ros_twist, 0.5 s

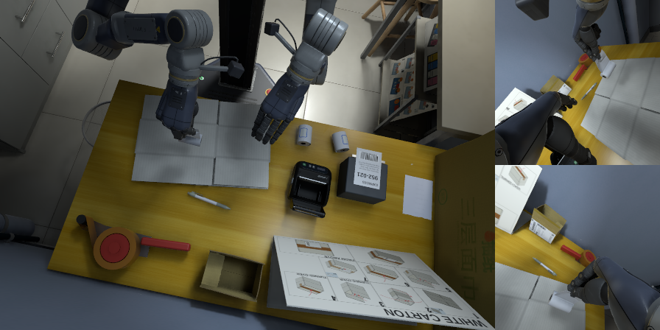R 508 -20 969, 0 0 -100, 99 -11 0, 0, tips 15 43 125, 26 47 125, 6 50 127, -10 43 56, -22 42 51. L 427 166 963, 0 0 -100, -91 42 0, 96, tips 15 12 123, 21 -106 124, 4 -106 125, -13 -107 122, -28 -104 102. Base. Camera 776 127 1645, -30 1 -95, -19 98 7

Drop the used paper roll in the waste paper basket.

right_twist: {linear: {x: -0.084, y: -0.204, z: -0.008}, angular: {x: 0.00, y: -0.01, z: -0.13}}
right_gripper: {position: 0.000}
right_thumb: {thumb_x: 0.000, thumb_y: 0.000, thumb_z: 0.000}
right_index: {index_x: 0.000, index_y: 0.000, index_z: 0.000}
right_middle: {middle_x: 0.000, middle_y: 0.000, middle_z: 0.000}
right_ring: {ring_x: 0.000, ring_y: 0.000, ring_z: 0.000}
right_little: {little_x: 0.000, little_y: 0.000, little_z: 0.000}
left_twist: {linear: {x: 0.000, y: 0.000, z: 0.000}, angular: {x: 0.00, y: 0.00, z: 0.00}}
left_gripper: {position: 0.096}
left_thumb: {thumb_x: 0.000, thumb_y: 0.000, thumb_z: 0.000}
left_index: {index_x: 0.000, index_y: 0.000, index_z: 0.000}
left_middle: {middle_x: 0.000, middle_y: 0.000, middle_z: 0.000}
left_ring: {ring_x: 0.000, ring_y: 0.000, ring_z: 0.000}
left_little: {little_x: 0.000, little_y: 0.000, little_z: 0.000}
cmd_vel: {linear: {x: 0.000, y: 0.000}, angular: {z: 0.000}}
